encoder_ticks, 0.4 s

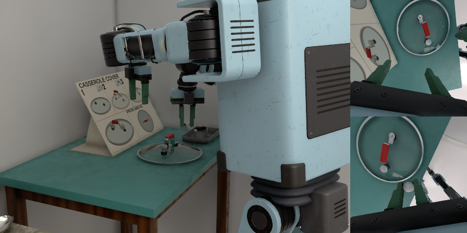R joints 65 15 -69 95 59 -102 -79, 414 -34 140, 1 0 -100, -51 -86 0, 23. L joints 90 9 -83 58 81 -91 -48, 561 65 216, 0 -1 -100, -99 10 -1, 80. Torso joints 520. Base. Camera -700 906 528, 76 -60 -24, -62 -78 0
2786,2218,1262,3127,2717,882,1152,23,3066,2153,1106,2705,2970,1017,1502,80,520,0,0,2048

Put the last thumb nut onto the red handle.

2821,2205,1256,2913,2723,970,922,12,3067,2153,1106,2707,2970,1017,1504,80,520,0,0,2048
